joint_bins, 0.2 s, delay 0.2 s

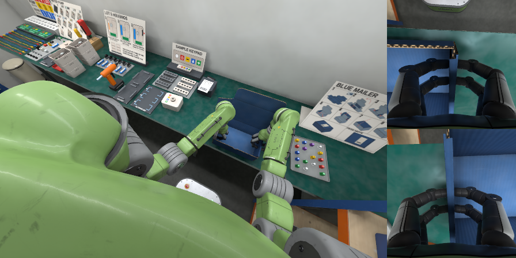R joints -2 1 51 48 125 142 36, 499 -184 41, -18 0 -98, -1 100 0, 4, tips 18 -10 129, 18 10 130, -18 10 130, -18 -10 130. L joints -20 -18 63 56 44 -126 -25, 457 64 37, 1 0 -100, -3 100 0, 6, tips 18 12 127, 18 -10 126, -18 -10 126, -18 12 127. Torso joints 732. Base. Camera 88 31 759, 42 22 -88, 46 -89 0

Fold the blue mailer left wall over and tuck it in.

128 128 128 128 128 128 128 0 129 128 129 128 128 128 128 128 128 128 128 127 131 133 128 119 134 122 130 16 128 132 129 128 124 129 128 124 129 128 133 130 128 128 128 128
